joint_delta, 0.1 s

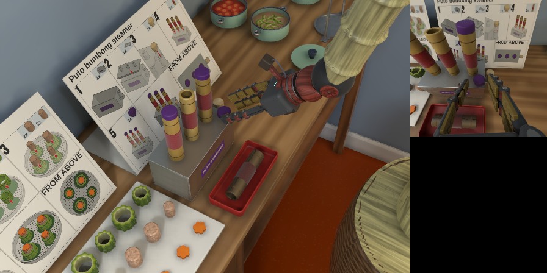R joints 11 -9 45 128 -31 -35 -169, 520 -8 145, 74 16 -65, 21 -98 0, 50. Torso joints 244. Camera 52 602 964, 44 -47 -77, -78 -63 -6

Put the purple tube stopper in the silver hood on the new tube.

R487517509475517500493500
